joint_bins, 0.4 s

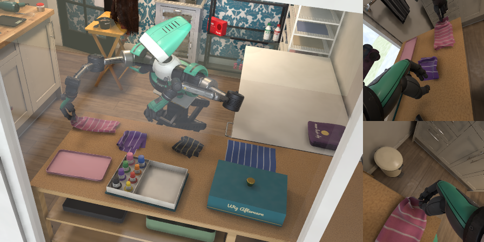R joints 114 27 -82 60 75 -100 96, 693 -181 828, -17 37 -91, 39 -82 -41, 0, tips 16 44 122, 24 54 125, 6 52 124, -10 43 56, -22 42 51. L joints 126 81 -80 126 97 -73 17, 491 227 920, 0 0 -100, -86 51 0, 19, tips 15 -30 124, 23 -63 125, 6 -64 125, -10 -40 66, -21 -39 59. Torso joints 87. Base. Camera 1626 1178 1993, -67 -46 -59, -60 79 7

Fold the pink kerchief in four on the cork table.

121 128 137 102 139 134 105 0 128 128 128 128 128 128 128 128 128 128 128 128 128 128 128 128 128 128 128 128 128 128 50 128 128 128 128 128 128 128 128 128 128 128 128 128 128 128 128 128 128 128
